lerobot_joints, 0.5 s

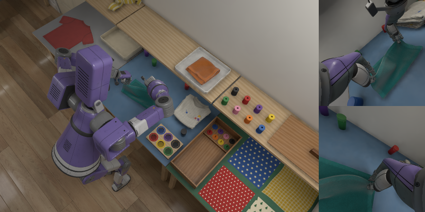R joints 109 8 -117 77 68 -59 90, 525 26 786, -31 5 -95, 94 -14 -31, 0, tips 15 38 126, 21 51 126, 4 51 126, -13 47 122. L joints 78 68 -80 127 32 -60 64, 430 213 837, -5 1 -100, -99 14 5, 0, tips 15 -44 122, 22 -56 125, 4 -53 123, -12 -51 122. Torso joints 430. Base. Camera -102 -640 2353, 33 33 -88, 72 -70 1
{"right_j1.pos": 109.3, "right_j2.pos": 8.5, "right_j3.pos": -117.2, "right_j4.pos": 77.2, "right_j5.pos": 67.9, "right_j6.pos": -58.9, "right_j7.pos": 90.0, "right_grip.pos": 0, "right_thumb_x.pos": 14.7, "right_thumb_y.pos": 37.5, "right_thumb_z.pos": 125.6, "right_index_x.pos": 21.0, "right_index_y.pos": 51.1, "right_index_z.pos": 125.9, "right_middle_x.pos": 4.3, "right_middle_y.pos": 50.7, "right_middle_z.pos": 126.4, "right_ring_x.pos": -12.7, "right_ring_y.pos": 47.4, "right_ring_z.pos": 121.6, "left_j1.pos": 77.7, "left_j2.pos": 68.2, "left_j3.pos": -79.9, "left_j4.pos": 127.4, "left_j5.pos": 32.1, "left_j6.pos": -60.3, "left_j7.pos": 63.8, "left_grip.pos": 0, "left_thumb_x.pos": 14.6, "left_thumb_y.pos": -43.6, "left_thumb_z.pos": 122.0, "left_index_x.pos": 21.8, "left_index_y.pos": -56.5, "left_index_z.pos": 125.3, "left_middle_x.pos": 3.7, "left_middle_y.pos": -53.0, "left_middle_z.pos": 123.3, "left_ring_x.pos": -12.5, "left_ring_y.pos": -51.2, "left_ring_z.pos": 121.8, "t1.pos": 429.5, "forward.pos": 0.0, "left.pos": 0.0, "turn_left.pos": 0.0}

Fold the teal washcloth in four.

{"right_j1.pos": 111.9, "right_j2.pos": 13.3, "right_j3.pos": -115.9, "right_j4.pos": 89.7, "right_j5.pos": 60.5, "right_j6.pos": -62.8, "right_j7.pos": 95.7, "right_grip.pos": 0, "right_thumb_x.pos": 16.7, "right_thumb_y.pos": 59.1, "right_thumb_z.pos": 117.8, "right_index_x.pos": 19.7, "right_index_y.pos": 38.6, "right_index_z.pos": 121.1, "right_middle_x.pos": 4.7, "right_middle_y.pos": 44.2, "right_middle_z.pos": 123.3, "right_ring_x.pos": -12.7, "right_ring_y.pos": 47.3, "right_ring_z.pos": 121.6, "left_j1.pos": 77.6, "left_j2.pos": 69.1, "left_j3.pos": -79.3, "left_j4.pos": 129.1, "left_j5.pos": 31.9, "left_j6.pos": -62.0, "left_j7.pos": 65.7, "left_grip.pos": 0, "left_thumb_x.pos": 16.4, "left_thumb_y.pos": -52.5, "left_thumb_z.pos": 118.6, "left_index_x.pos": 20.8, "left_index_y.pos": -47.8, "left_index_z.pos": 122.2, "left_middle_x.pos": 3.7, "left_middle_y.pos": -52.7, "left_middle_z.pos": 123.2, "left_ring_x.pos": -12.5, "left_ring_y.pos": -51.1, "left_ring_z.pos": 121.9, "t1.pos": 428.6, "forward.pos": -0.1, "left.pos": 0.2, "turn_left.pos": 0.0}
